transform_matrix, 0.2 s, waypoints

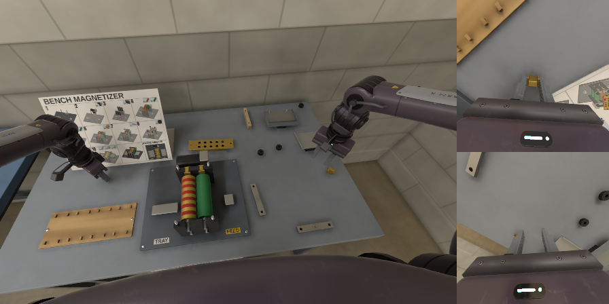R 472 -394 941, 0 0 -100, 75 67 0, 37. L 543 445 849, 0 1 -100, 63 78 1, 25. Base. Camera 129 -9 1512, 58 -7 -81, -12 -99 0
right matrix: -0.665 0.747 -0.004 0.472 0.747 0.665 0.004 -0.394 0.005 0.000 -1.000 0.941; gripper: 0.037
left matrix: -0.779 0.627 0.002 0.543 0.627 0.779 0.007 0.445 0.002 0.006 -1.000 0.849; gripper: 0.025
base: 0.000 0.000 0.000

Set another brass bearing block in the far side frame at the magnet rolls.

right matrix: -0.728 0.686 -0.005 0.472 0.686 0.728 0.004 -0.475 0.006 -0.001 -1.000 0.901
left matrix: -0.780 0.626 -0.003 0.543 0.626 0.780 0.002 0.446 0.004 0.000 -1.000 0.848; gripper: 0.020
